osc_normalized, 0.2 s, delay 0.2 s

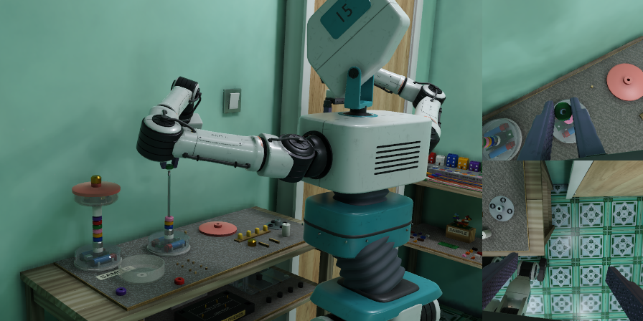R 420 -320 317, 0 0 -100, 0 -100 0, 128. L 493 317 275, 49 -9 -87, -18 -98 0, 24. Base. Camera -855 1059 621, 78 -58 -21, -59 -81 3

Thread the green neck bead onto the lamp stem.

[0.000, 0.000, 0.000, 0.000, 0.000, 0.000, -1.00, 0.002, -0.001, -0.035, 0.000, 0.000, 0.000, 1.00, 0.000, 0.000, 0.000]
